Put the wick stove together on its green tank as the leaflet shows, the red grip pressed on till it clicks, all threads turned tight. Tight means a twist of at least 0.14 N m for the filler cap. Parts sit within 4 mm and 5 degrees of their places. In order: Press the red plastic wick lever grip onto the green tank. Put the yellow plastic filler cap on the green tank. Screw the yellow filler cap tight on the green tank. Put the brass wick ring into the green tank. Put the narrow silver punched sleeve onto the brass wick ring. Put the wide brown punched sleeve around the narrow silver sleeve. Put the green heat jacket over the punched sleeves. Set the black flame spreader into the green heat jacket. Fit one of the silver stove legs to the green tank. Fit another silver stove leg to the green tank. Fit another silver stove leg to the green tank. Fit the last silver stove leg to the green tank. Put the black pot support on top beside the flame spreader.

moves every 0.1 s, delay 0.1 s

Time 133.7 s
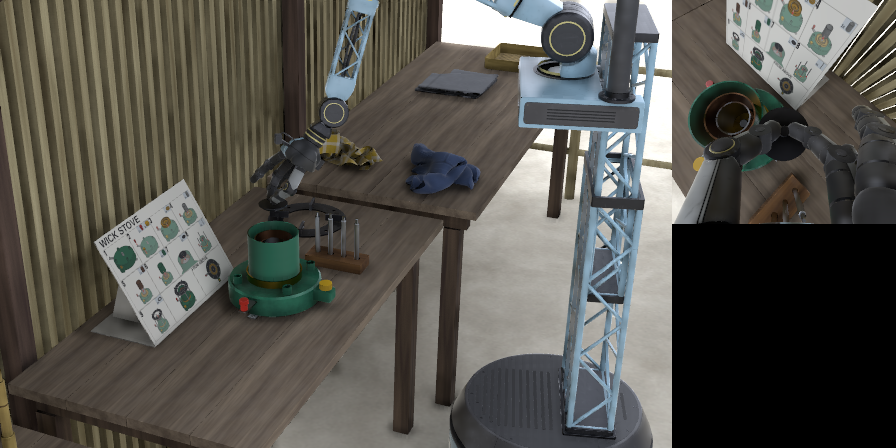C525 R457785905441578479467501594007t500484675i530597676m500514677r470595675e538627948

R504502446501503500500e499497432
R503504449501503500500e500502439
R502506463500503500500e501504455
R501505478500502500500e501504469
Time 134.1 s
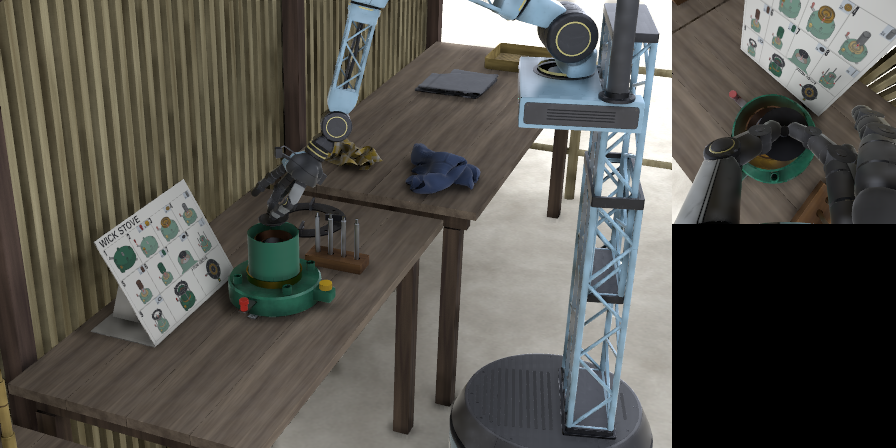C525 R458786883441579482471500596007t500484675i530597676m500514677r470595676e537626923

R501503490e500503485
Re500501495
hold
hold
hold
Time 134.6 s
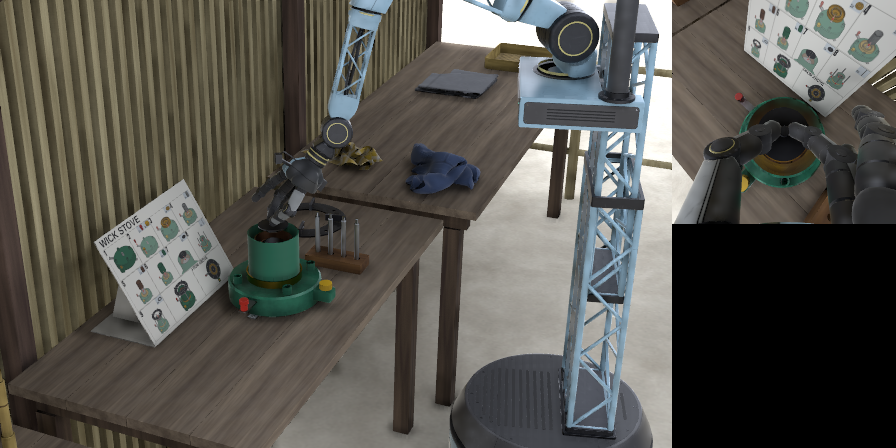C525 R458788879441578483472500596007t500484675i530597676m500514677r470595676e537627915

R500504500501500500500
R499509501502500499500
R500511500502500499500
R500511500
R500512501
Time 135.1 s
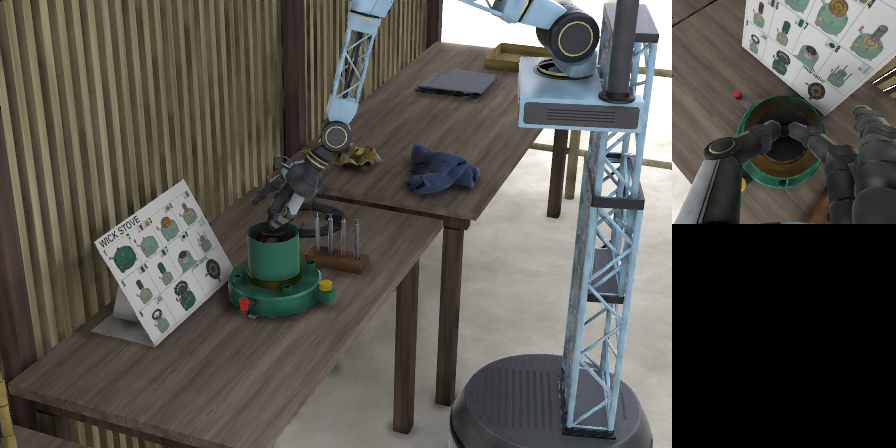C525 R458791879441579484472499596007t500484675i530597676m500514677r470595676e537629912

R500515501
R501517500
R501517500
R500514500
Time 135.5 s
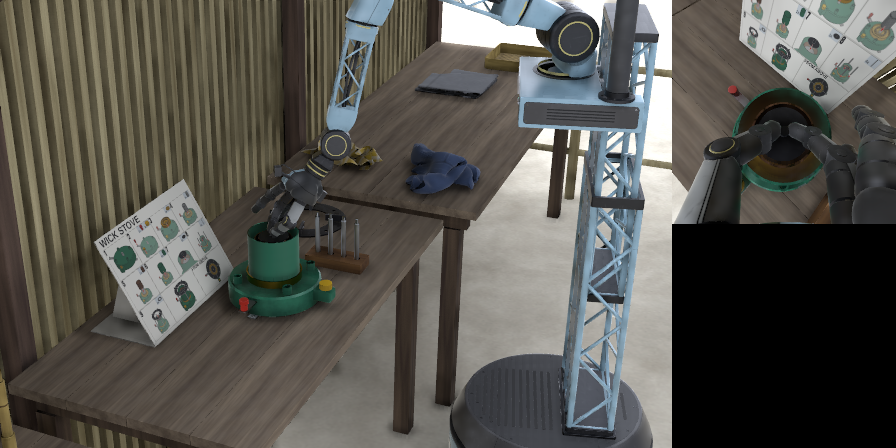C525 R458797879441580484472498596007t500484675i530597676m500514677r470595676e534635912

R500511501
hold
R501502500
hold
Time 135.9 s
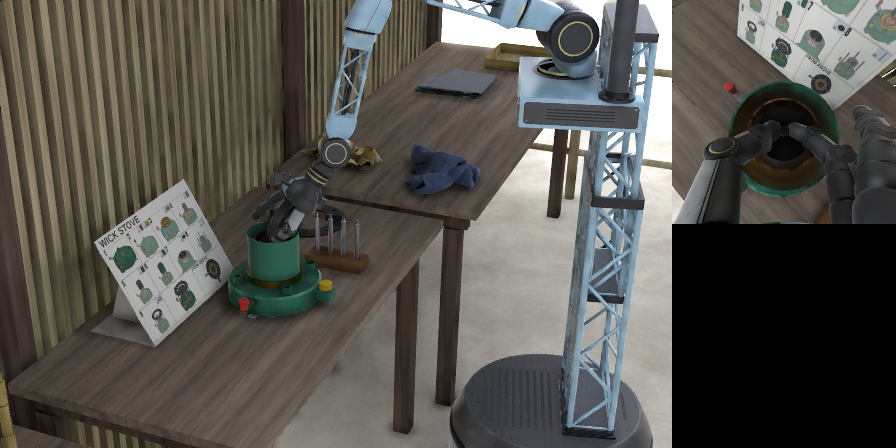C525 R458801879441579484472498596007t500484675i530597676m500514677r470595676e533639912

hold
Rt500516493m500474487
R500500500t500506498m500491497
Rt500499500m500500501
Rm500501500
Rt500499500
Rm500500499
Rt500497499i500502499m500502499r500502499
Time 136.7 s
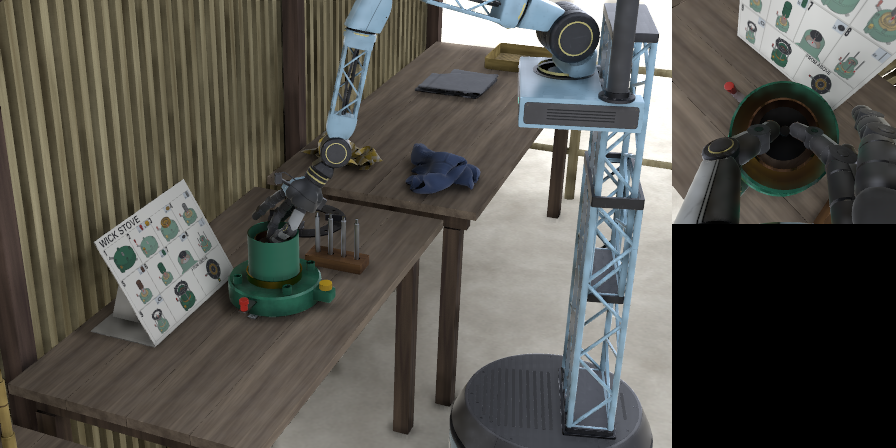C525 R458801879441579484472498596011t500483675i530597676m500517678r470595676e533639912

Rt500493500i500510494m500505500r500511495
Rt500492500i500516490m500506500r500516491
Rt500491501i500520487m500504500r500520488
Rt500493501i500516489m500502500r500518488
Rt500494501i500512491r500514490
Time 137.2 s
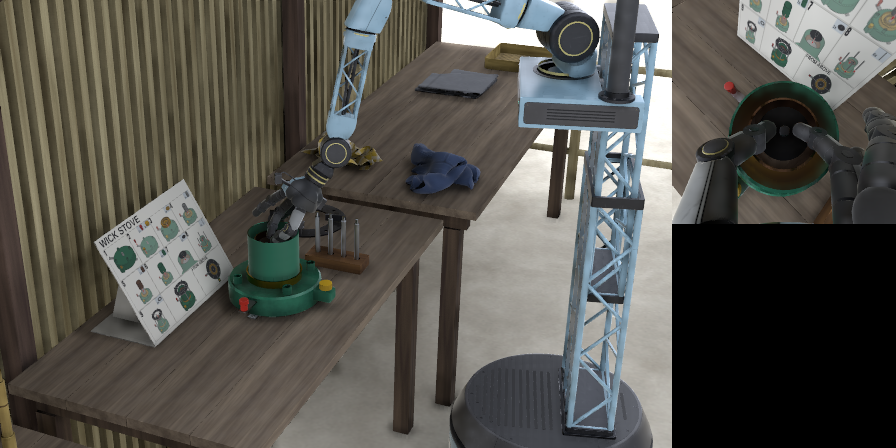C525 R458801879441579484472498596023t500476675i530611667m500522678r470609668e533639912

Rt500496501i500507494
Ri500505496r500504496
Rt500499501
R501500500
